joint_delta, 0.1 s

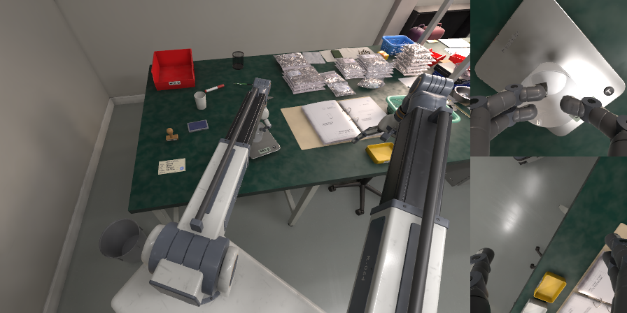R joints -8 103 218 0 -103 -68, 667 -87 280, 0 0 -100, 25 97 0, 126, tips 0 -75 146, 12 74 147, -12 74 147. L joints 19 85 262 0 -85 81, 694 390 83, 0 0 -100, 17 -99 0, 19, tips 0 21 129, 12 -12 130, -12 -19 129. Torso joints 635. Camera 22 44 838, 49 35 -79, 58 -81 0

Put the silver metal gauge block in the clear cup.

L500499500501501499519t500507501i500487501m500489502
